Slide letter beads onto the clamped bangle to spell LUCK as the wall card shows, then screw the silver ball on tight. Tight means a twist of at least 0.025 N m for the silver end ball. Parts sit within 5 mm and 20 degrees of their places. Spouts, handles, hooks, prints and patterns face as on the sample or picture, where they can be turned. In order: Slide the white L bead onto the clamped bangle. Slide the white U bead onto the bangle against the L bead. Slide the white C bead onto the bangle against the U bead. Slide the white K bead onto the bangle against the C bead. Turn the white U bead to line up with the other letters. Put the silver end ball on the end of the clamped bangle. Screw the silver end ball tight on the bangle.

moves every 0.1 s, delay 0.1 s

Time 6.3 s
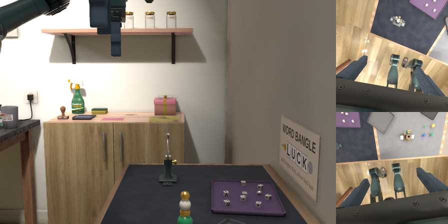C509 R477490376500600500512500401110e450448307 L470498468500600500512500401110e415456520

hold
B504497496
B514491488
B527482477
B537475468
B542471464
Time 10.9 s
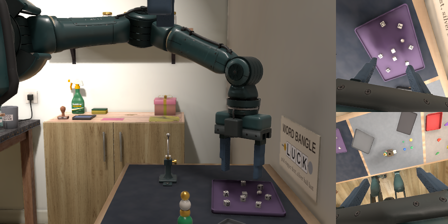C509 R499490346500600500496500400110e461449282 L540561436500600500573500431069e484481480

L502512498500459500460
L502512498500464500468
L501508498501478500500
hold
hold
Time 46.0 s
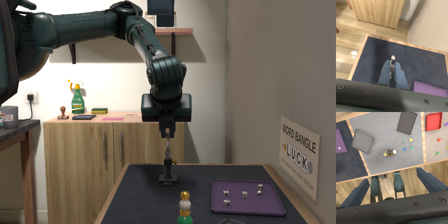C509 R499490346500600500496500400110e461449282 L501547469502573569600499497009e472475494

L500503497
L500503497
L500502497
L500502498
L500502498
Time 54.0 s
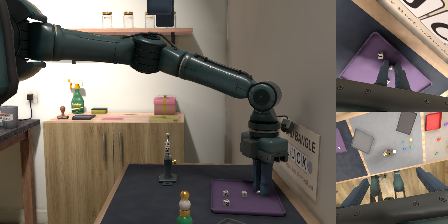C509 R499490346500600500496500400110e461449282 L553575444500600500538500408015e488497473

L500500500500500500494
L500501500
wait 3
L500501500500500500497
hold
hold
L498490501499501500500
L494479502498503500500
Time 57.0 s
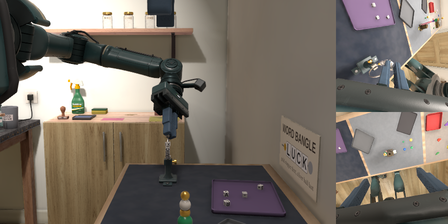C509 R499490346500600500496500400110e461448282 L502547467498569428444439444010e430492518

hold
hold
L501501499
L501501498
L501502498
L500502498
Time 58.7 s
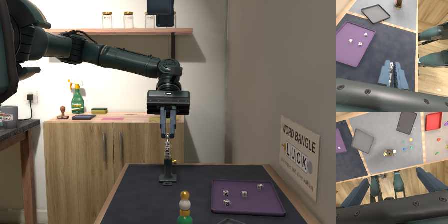C509 R499490346500600500496500400110e461448282 L501547466499569427400499501010e429492518

L497501500499537461500
L498502500499533465500
L499501500499527472500
L499500501499517483500
L500499502500508492500
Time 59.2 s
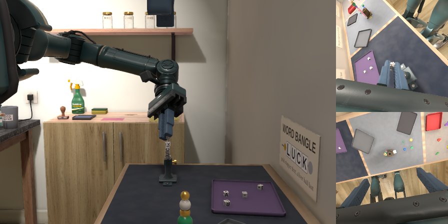C509 R499490346500600500496500400110e461448282 L499547466498569427444559557010e428492518

L500498502
L500498501500500499500
hold
hold
L500499501500498503505
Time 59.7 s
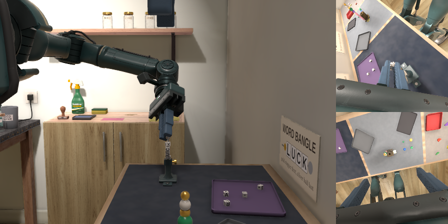C509 R499490346500600500496500400110e461448282 L499547466499569427449562560010e428492518

L501499500500493507500
L501499499501481520500
L501499498501469533500
L502500499501463539500
L503500499501462540500
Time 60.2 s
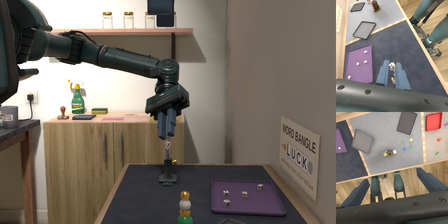C509 R499490346500600500496500400110e461448282 L500547466499569427414536535015e428492518

L503500500502461541500
L503500500502461542500
L503501500501462541500
L503501500501464539494
L502501501501467535500
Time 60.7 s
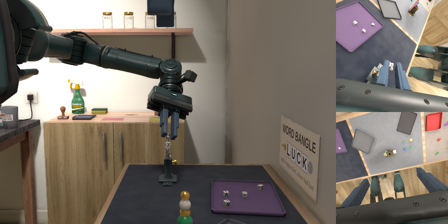C509 R499490346500600500496500400110e461448282 L501547466498569427414462466015e430493518

L501501501501475526500
L499500500500500500500
L498499499499526473500
L497499499499538460497
L497499500499540458500
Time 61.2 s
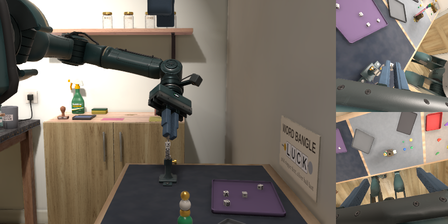C509 R499490346500600500496500400110e461448282 L502547466498569427415461465010e430493518

L496500500499540458500
L497500501498540457500
L497501501498540458500
L497501501499539459500
L498501502499534463500
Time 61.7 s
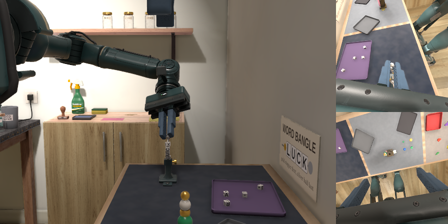C509 R499490346500600500496500400110e461448282 L500547466498568427409530530010e428493518

L499501502499528470500
L500501501500517482500
L500500501500505495505
L501499500501486515500
L502499499501469533500
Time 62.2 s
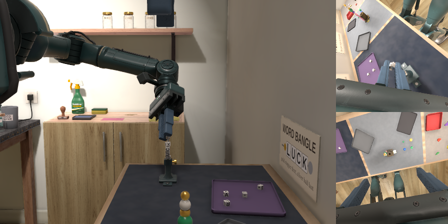C509 R499490346500600500496500400110e461448282 L499547466498569427449562560013e428492518

L503499498501461540500
L503499498502460542500
L503499499502461542500
L503500500501461542500
L503501501501460542500
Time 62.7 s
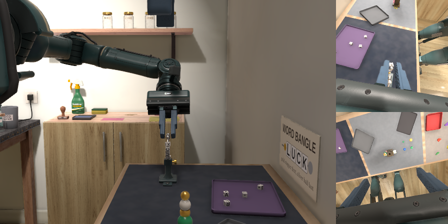C509 R499490346500600500496500400110e461448282 L501547466499569428400495498015e429493518

Re500500500 L503501501501461542500e504497500
L502501501501466537500
L502500501501471530494
L500502501501482519500
L500501500501495506500
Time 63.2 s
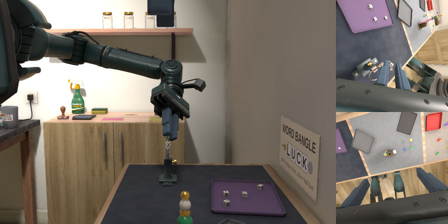C509 R499490346500600500496500400110e461448282 L502547466498568427439442447015e430493518

L499499499500514485500
L498498498499531467500
L498499499498538459500
L497499499498540458500
L497499500499540458500
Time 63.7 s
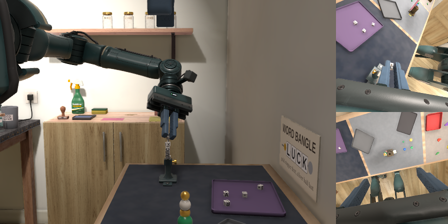C509 R499490346500600500496500400110e461448282 L501547466499569427405476479010e430493518

L497500500499540458497
L497500500498540458500
L497501501498539459500
L498501501499534464500
L498501501499528471500
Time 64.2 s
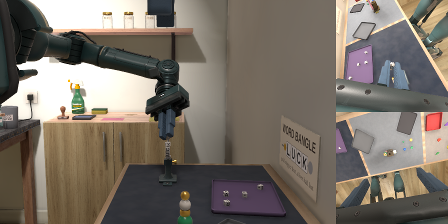C509 R499490346500600500496500400110e461448282 L500547466498569427426549547010e428492518

L499501501499518482500
L500500500500508491500
L500500500
hold
L500500500500500500500
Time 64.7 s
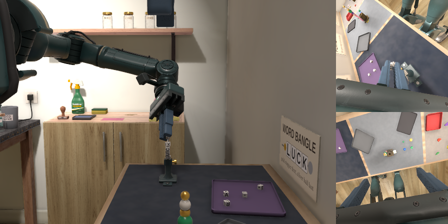C509 R499490346500600500496500400110e461448282 L499547466499569427452563561010e428492518

hold
L500500500500500501504
L500500500500498503500
L500499500500493507500
L501499499501481520500
L502499498501468533500
L503499499501462540500
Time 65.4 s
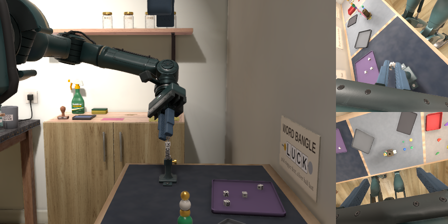C509 R499490346500600500496500400110e461448282 L499547466498569427435554553014e428492518

L503499499501461542500
L503500499502461542500
L503500500502461542500
L503500501501461541500
L502501501501462540494
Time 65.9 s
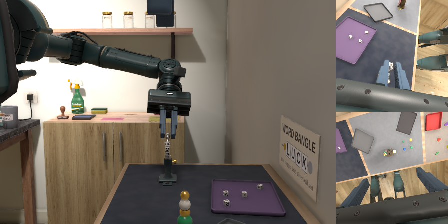C509 R499490346500600500496500400110e461448282 L501547466498569427402484487014e429493518

L502502501501466536500
L501501501501475527500
L500500500500500500500
L498499499499526473500
L497499499499538460500
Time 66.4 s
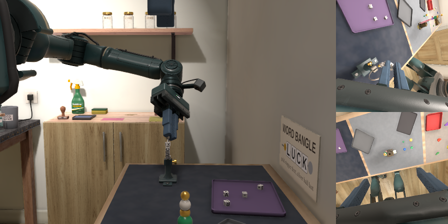C509 R499490346500600500496500400110e461448282 L502547466498568427434444449010e430493518

L497499499499540458500
L497500499499540458500
L497500500498540458500
L497501500498540458500
L497501501498539458500
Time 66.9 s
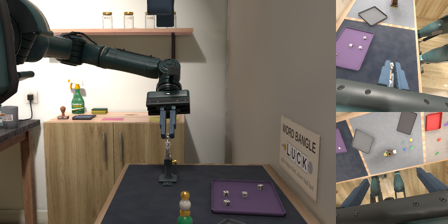C509 R499490346500600500496500400110e461448282 L500547466498569427402514516010e429493518

L498501501499534464500
L498501501499527471500
L499501501499517481500
L500500500500505494504
L501499499501486515500
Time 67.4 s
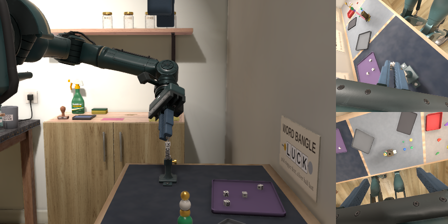C509 R499490346500600500496500400110e461448282 L499547466499568427449563559010e427493518

L502499499501469533500
L502499499501462541500
L503499499501461543500
L503499499502461542500e504499500
L503500500502460542500
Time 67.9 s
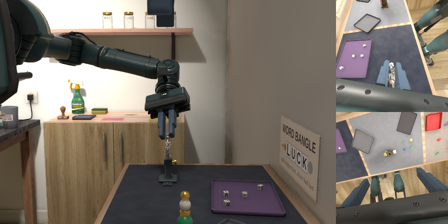C509 R499490346500600500496500400110e461448282 L500547466498568427407527527014e428493518

L503501500502460542500
L503502501501461541500
L503501501501465537500
L501501501501472530494
L501500501501483518500
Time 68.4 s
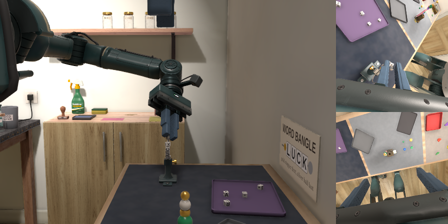C509 R499490346500600500496500400110e461448282 L502547466498569427429448453014e430493518

L500500500500495505500
L499499499499514485500
L498499499499531467500
L497499499499538459500
L497499499499540458500
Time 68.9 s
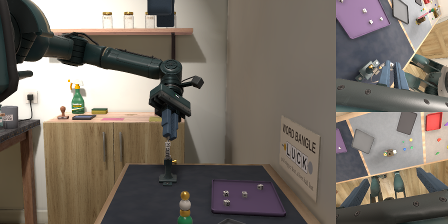C509 R499490346500600500496500400110e461448282 L502547466499569427428449453010e430493518

L497499500499540458500
L497500500498540459500
L497500501498540458500
L497501501499539459500
L498501501499534464500
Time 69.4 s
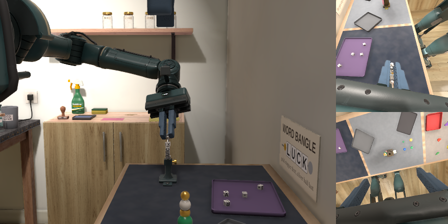C509 R499490346500600500496500400110e461448282 L500547466498568427410530530010e428493518

L498501501499527471500
L499501501499517481500
L500500500500508491500
L500500500500503497500
hold
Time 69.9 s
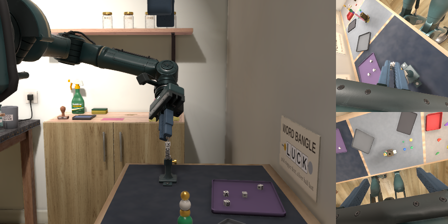C509 R499490346500600500496500400110e461448282 L499548466499569427452563560010e427492518

hold
L500500500500498503505
L500499500500493508500
L501499499501481520500
L502499499502469533500
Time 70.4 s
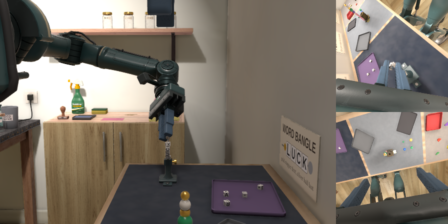C509 R499490346500600500496500400110e461448282 L499547466498568427446561558015e428493518

L503499499501462540500
L503499499501460542500
L503500499502460542500
L503500500502461542500
L503500500501461542500
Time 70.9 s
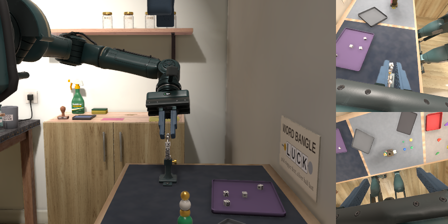C509 R499490346500600500496500400110e461448282 L500547466499569427401508509015e429493518

L502501501501462540494
L502501501501466536500
L501501501501474527500
L500500500500500500500
L498499499499526473497
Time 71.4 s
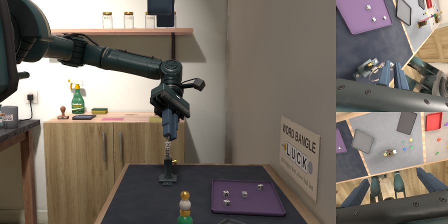C509 R499490346500600500496500400110e461448282 L502547466498569427436444448010e430494518

L497499499499538460500
L497499499499540458500
L497499500498540458500
L497500500498540458500
L497500500499540458500
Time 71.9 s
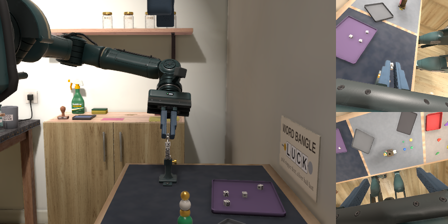C509 R499490346500600500496500400110e461448282 L501547466498569427401491494010e429494518

L497501501499539459500
L498501501498534464500
L498501501499527471500
L499500501500517482500
L499500500500506494505
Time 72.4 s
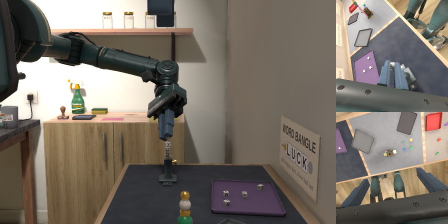C509 R499490346500600500496500400110e461448282 L499548466499568427443559557010e427493518

L500499499500487515500
L502499499501469533500
L503499499502461541500
L503499499502460542500
L503499499501460542500
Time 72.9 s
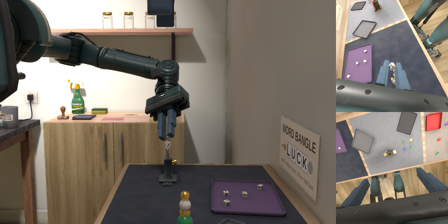C509 R499490346500600500496500400110e461448282 L500547466499569427412534533015e428493518

L503500500501460542500
L503501501501461542500
L503501501501462541500
L502501501501466536500e504498500
L502501501501472530494
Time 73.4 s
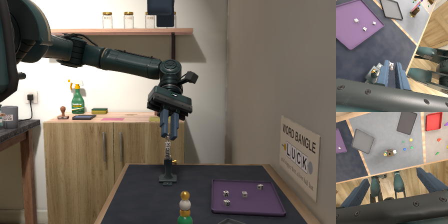C509 R499490346500600500496500400110e461448282 L501547466499568427417458463015e429494518

L501501500501482519500
L500501500501495506500
L499500499500515485500
L498499498499531467497
L497499498498538459500
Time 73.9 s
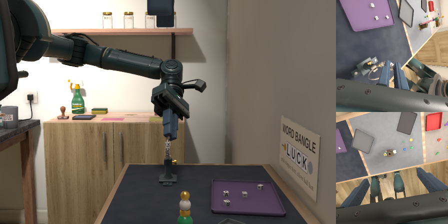C509 R499490346500600500496500400110e461448282 L502547466498569428435444448010e430494518

L497500499498540458500
L496500499499540458500
L496501500499540458500
L497501500499540458500
L497502501498539459500
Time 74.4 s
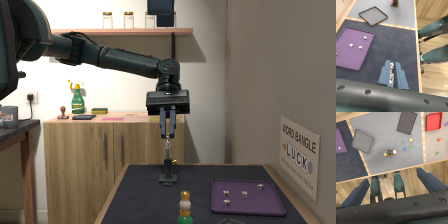C509 R499490346500600500496500400110e461448282 L500547466499569427401507508010e428493518

L498502501499534464500
L498502501499528471500
L499501500500518482500
L500501500500508492500
L500501499500503497500
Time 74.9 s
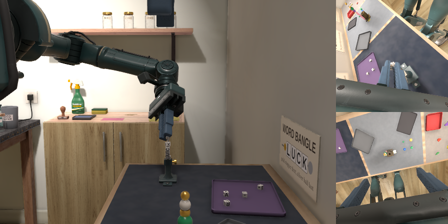C509 R499490346500600500496500400110e461448282 L499547466499569427449562559010e428493518

hold
hold
L500500500
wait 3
L500500500500497503505
L500500499500493507500
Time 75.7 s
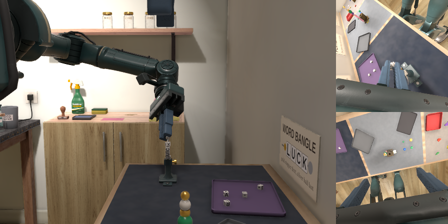C509 R499490346500600500496500400110e461448282 L499547466499568427452564561010e428493518

L501500499501481520500
L502499499501469534500
L503498499501462540500
L503499499502461541500
L502500500502461542500
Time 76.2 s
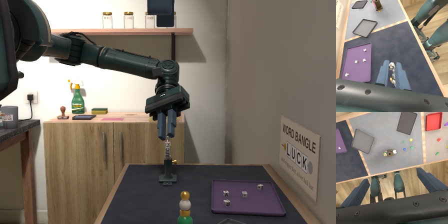C509 R499490346500600500496500400110e461448282 L500547466498568427415538537015e428493518

L503500500501460542500
L503501500501461542500
L503501501501463540494
L502501501502466536500
L501501501501474527500
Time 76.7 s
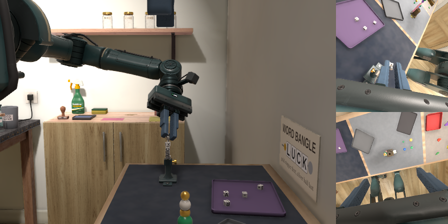C509 R499490346500600500496500400110e461448282 L501547466498568427419456461011e430494518

L500500500500500500500
L498499499499526473497
L497499499499538460500
L497499499499540458500
L496499499499540458500
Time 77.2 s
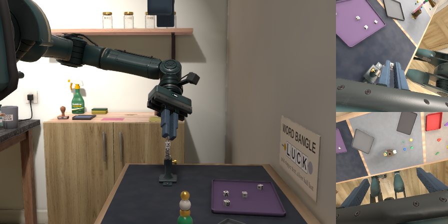C509 R499490346500600500496500400110e461448282 L501547466499569427410468471010e429494518

L496500500498540458500
L496500500498540458500
L496501501499539459500
L497501501499535464500
L497501501499528471500
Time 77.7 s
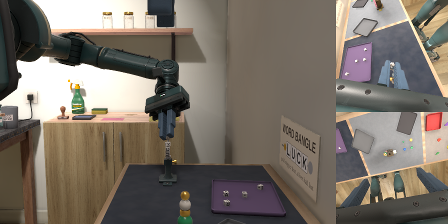C509 R499490346500600500496500400110e461448282 L500547466499569427414537536010e428493518

L498500501499518482500
L499500500500506495504
L500499499501486515500
L501498499501469533500
L503499499501462541500
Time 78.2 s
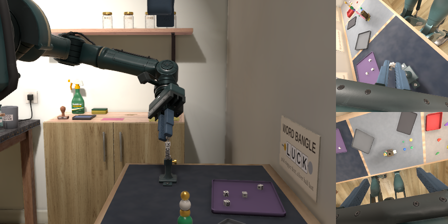C509 R499490346500600500496500400110e461448282 L499548466499569427439557555014e427493518

L503500499501460543500
L503500499502460543500
L503500500502460542500
L503500501502460542500
L503501501501461541500
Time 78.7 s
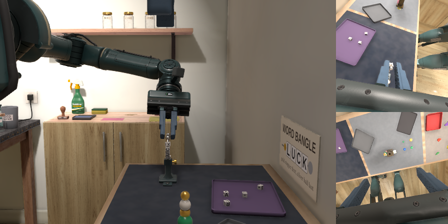C509 R499490346500600500496500400110e461448282 L500547466498569427400495498014e429494518

L503501501501466536500
L502501501501472530494e502497501
L501501500501482519500
L501500500500494505500
L499499499499514485500
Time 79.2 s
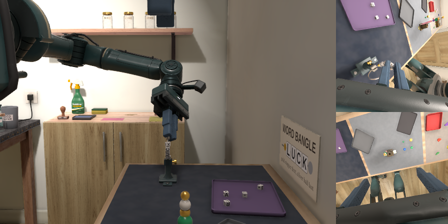C509 R499490346500600500496500400110e461448282 L502548466498569428445439443010e430494518

L498498499499531467500
L497498499499539459500
L497499499498540458500
L497499499498540458500
L496499500499540458500
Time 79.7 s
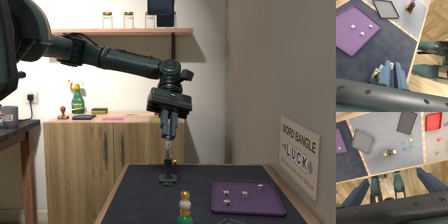C509 R499490346500600500496500400110e461448282 L501547466499569427402483486010e429494518

L496500500499540458500
L496500501498539459500
L497501501498534464500
L497501501499528471500
L498500501500518482500
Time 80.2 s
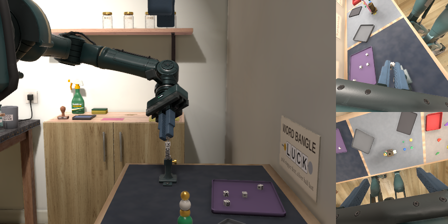C509 R499490346500600500496500400110e461448282 L500548466499568427432553551010e428493518

L498500500500508492500
hold
L499499500500501500500
hold
hold
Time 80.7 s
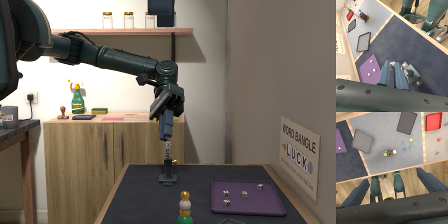C509 R499490346500600500496500400110e461448282 L499548466499569427453564561010e427493518

L499499500500498503504
L499499500500493508500
L500499499500481521500
L502499499501468534500
L503499499501462540500
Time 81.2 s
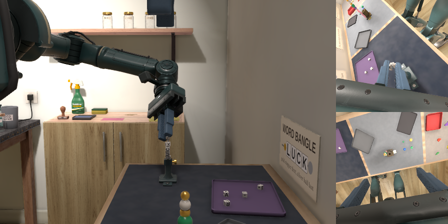C509 R499490346500600500496500400110e461448282 L499548466499569427442559556014e427493518

L503499499501461542500
L503500499501460543500
L503500500502460542500
L503501501502461541500
L503501501501462540494
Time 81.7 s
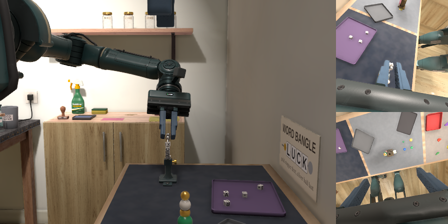C509 R499490346500600500496500400110e461448282 L501547466499568427400492494014e429494518

L502501501501466537500
L501501501501475528500
L500500500500500500500
L498499499499526472500
L497499499499538460500
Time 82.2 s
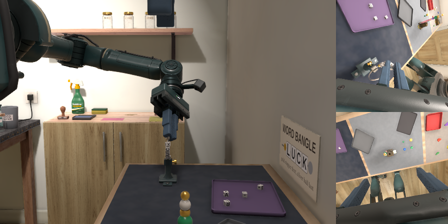C509 R499490346500600500496500400110e461448282 L502548466498569427435444449010e430495518

L497499499498540458500
L497499499498540458500
L496500500499540458500
L496500500499540458500
L497501501499539459500
